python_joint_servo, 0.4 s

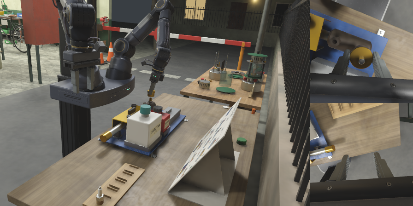R joints 38 12 -3 82 -15 73 -28, 352 -539 336, 0 0 -100, -17 -99 0, 48. L joints 0 38 23 122 -36 46 -112, 315 87 154, -20 -6 -98, -26 96 0, 43. Torso joints 581. Base. Camera 877 -1170 592, -37 86 -35, 91 41 7
right.servo_j([0.660, 0.201, -0.055, 1.432, -0.260, 1.281, -0.493])
right.gripper.move(0.048)
left.servo_j([0.001, 0.666, 0.397, 2.131, -0.629, 0.804, -1.947])
left.gripper.move(0.043)
torso.move(0.581)
base.move(0.000, 0.000, 0.000)

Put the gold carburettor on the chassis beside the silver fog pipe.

left.servo_j([-0.007, 0.710, 0.365, 2.133, -0.669, 0.757, -1.925])
left.gripper.move(0.035)
